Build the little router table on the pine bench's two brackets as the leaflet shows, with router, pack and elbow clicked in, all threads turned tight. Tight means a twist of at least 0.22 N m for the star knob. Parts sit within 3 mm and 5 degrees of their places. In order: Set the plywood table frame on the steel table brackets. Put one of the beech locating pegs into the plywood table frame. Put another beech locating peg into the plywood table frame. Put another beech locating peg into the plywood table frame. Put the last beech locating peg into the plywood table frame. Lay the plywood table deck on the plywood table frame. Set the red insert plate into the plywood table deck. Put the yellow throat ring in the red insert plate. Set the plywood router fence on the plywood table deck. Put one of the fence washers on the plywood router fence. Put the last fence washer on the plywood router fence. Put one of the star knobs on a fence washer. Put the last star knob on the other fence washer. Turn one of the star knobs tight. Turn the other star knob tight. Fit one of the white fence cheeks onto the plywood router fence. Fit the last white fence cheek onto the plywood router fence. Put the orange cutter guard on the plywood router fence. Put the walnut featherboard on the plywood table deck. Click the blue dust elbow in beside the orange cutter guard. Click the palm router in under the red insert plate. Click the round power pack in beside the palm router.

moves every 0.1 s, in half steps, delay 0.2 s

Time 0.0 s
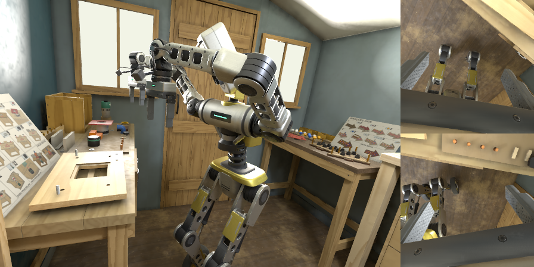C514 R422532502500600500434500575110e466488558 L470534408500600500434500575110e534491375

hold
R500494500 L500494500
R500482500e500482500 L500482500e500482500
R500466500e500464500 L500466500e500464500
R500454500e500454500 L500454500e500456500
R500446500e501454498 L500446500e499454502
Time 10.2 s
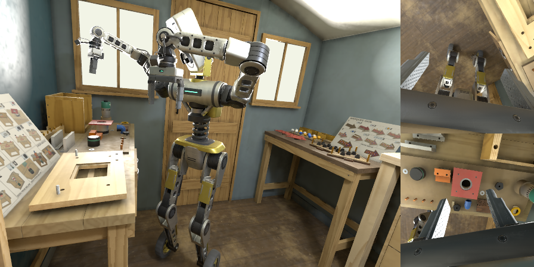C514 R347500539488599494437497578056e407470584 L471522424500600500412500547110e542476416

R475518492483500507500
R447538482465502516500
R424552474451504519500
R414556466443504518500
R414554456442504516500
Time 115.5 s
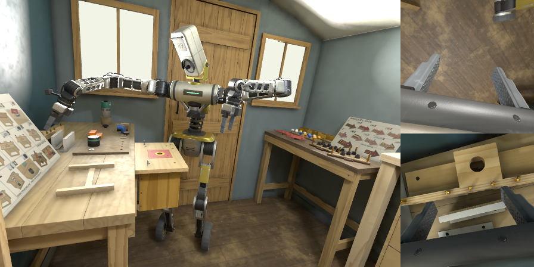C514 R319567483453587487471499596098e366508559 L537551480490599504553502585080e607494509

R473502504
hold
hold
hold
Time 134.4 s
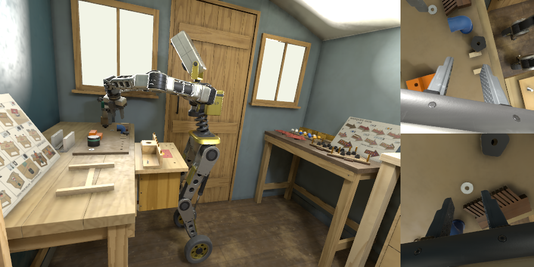C514 R361578567500600500495500600043e400513627 L386558530497590544599510487042e453503477

R500552500 L488520394478488497500e507494492
R502530501 L490522389477488494500e505492498
R500510500500500500460 L490520387476488496500
R500502500500500500460 L491522385474486495500
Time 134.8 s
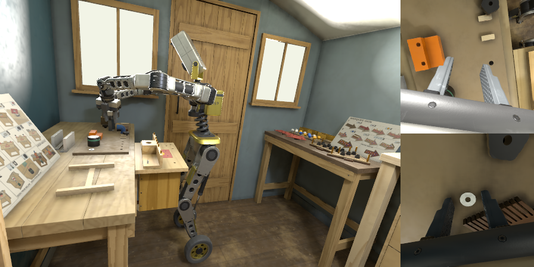C514 R361589567500600500495500600043e400519626 L383563505497596527600505495042e454502476

R500502500500500500466 L491522385474486495500
R500502500 L491522391474488495500
L491520397477490494500e487510519
L493518415480490495500
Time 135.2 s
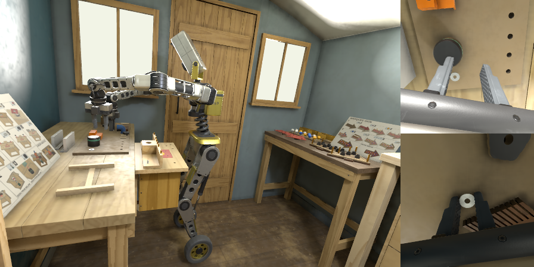C514 R361589567500600500495500600023e400519626 L381567484498599511600502503042e454504476

R500500500 L495512435485492499500
R500486500 L497508465492496499500
R501466498 L498502489
R504446495
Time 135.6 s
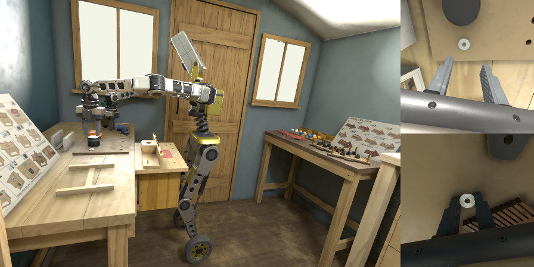C514 R361588567500600500495500600023e400518626 L380570469500600501600500509042e451507479

R513436487502498501500
R532436473503498499500e501462492 Le500500500
R555442457
R571458446500498500500
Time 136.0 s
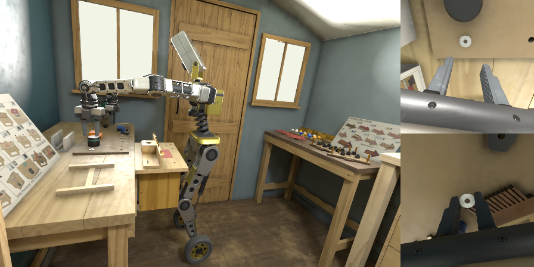C514 R364575564500600501494499600023e400512626 L380570469500600500600500509042e451507479

R580476441500498500500
R580494439
R581502437501498498500e505492455
R583508437
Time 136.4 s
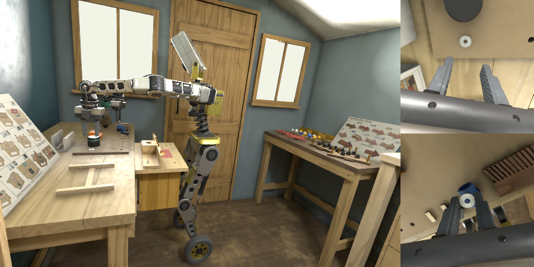C514 R381569552500600501493499600023e400508620 L380570470500600500600500509042e451507479

R582512439498498499500
R581516443
R575514448
R562510456
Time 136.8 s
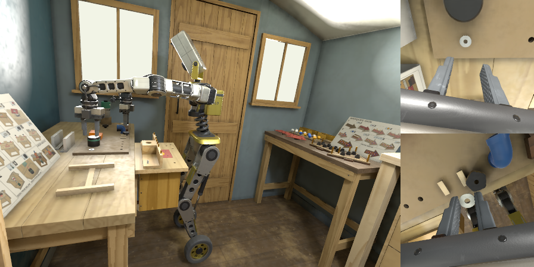C514 R398572539500600501492499600023e402508610 L380570470500600500600500509042e451507479

R547506468498498499500
R525502481
hold
hold
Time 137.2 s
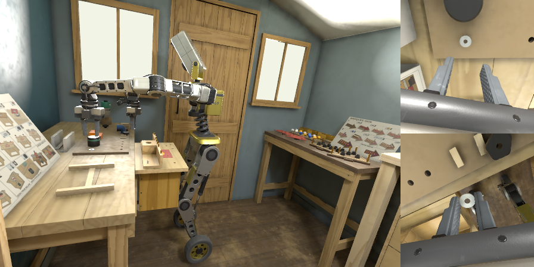C514 R409573531500600500491500600023e403510603 L380570469500600500600500509042e451507479

hold
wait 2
B501500494
B501500486
B501500484
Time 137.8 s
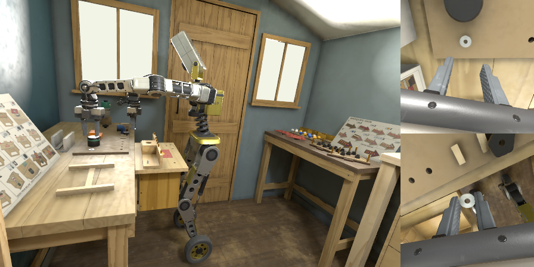C514 R408573532500600500491500600023e404510603 L379570470500600500600500508042e450507479

hold
hold
hold
hold
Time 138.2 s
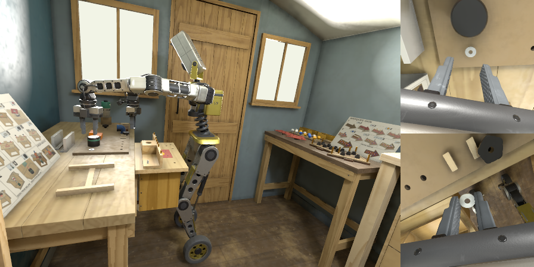C514 R407573534500600500494500600023e404510606 L376570474500600500600500505042e447507481

hold
R518502483 L503518499
R538506464498500499500 L505536498
R556510454 L507546498
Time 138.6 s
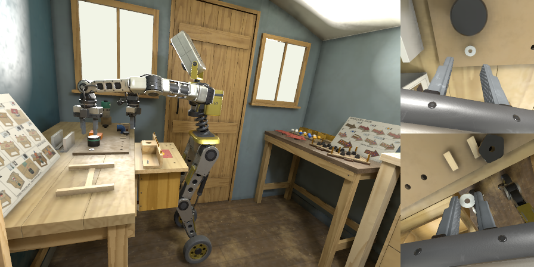C514 R408573533501600500494500600023e404510604 L376571474500600500600500505042e448507481

R567510453 L506546500500498500500
R570510456 L504546499
R566510461 L505546498
R551510473500500500500 L503544499
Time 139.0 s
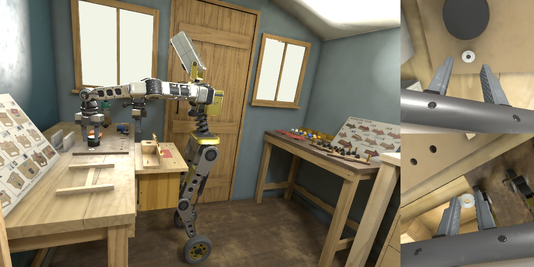C514 R421575523501600500494500600023e409512594 L378581473500600500600500506042e448512479

R533510484 L502538501
R515508493500498500500 L499522502
R505504498e504492493
Re501494496
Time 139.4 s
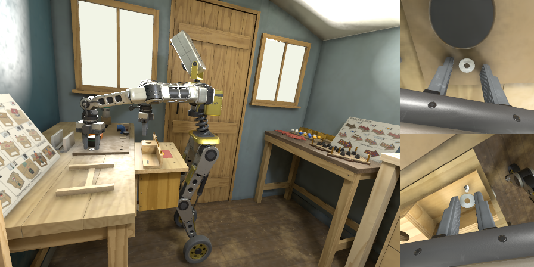C514 R429578519500600500493500600023e412513588 L378589473500600500600500506042e448516480

hold
hold
L500502500500500500460
L501500498500500500460
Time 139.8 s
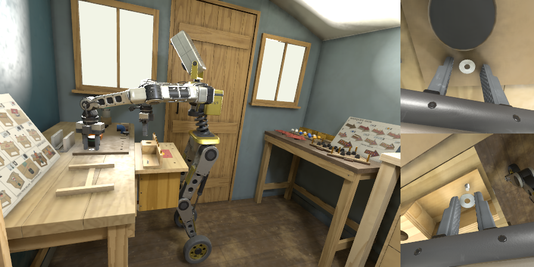C514 R429578519500600500493500600023e412512588 L378589473500600500600500506042e448516480

L500500500500500500476
L500500500
L500498500
L500484500
L503468497
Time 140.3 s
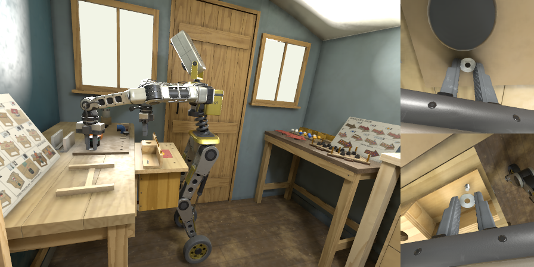C514 R429578519500600500493500600023e412512588 L378589473500600500600500506021e448516480

Re498500499 L524462491500498500500e524462466
L550464483e545452442
L576472475e568454426
L592478472503500499500e583462425
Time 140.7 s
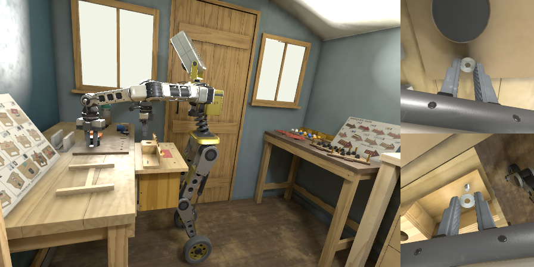C514 R429578519500600500493500600023e412513588 L381583472500600500600500507021e453509473

L598484472
R500500500 L601488471
L601490469
L601492469
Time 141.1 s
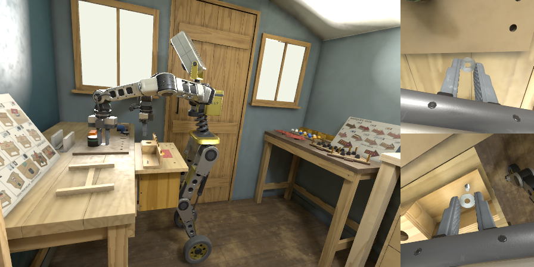C514 R429578519500600500493500600023e412512588 L401578466500600500600500507021e473502457

L601494471e596494465
L599496470e601506471
L599496470501502498500e603526476
L600498469
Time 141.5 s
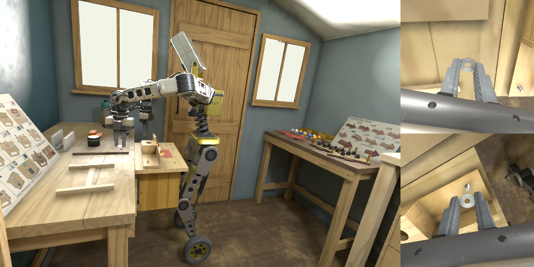C514 R429578519500600500493500600023e412512588 L423576459499600501600500507021e495502449

L597500470
L588502473
L568506481498500499500
L547510486
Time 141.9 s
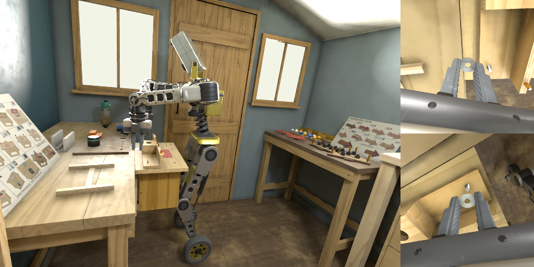C514 R429578519500600500493500600023e412512588 L444576453500600501600500506021e517509447

L522506493
L507502498
hold
hold
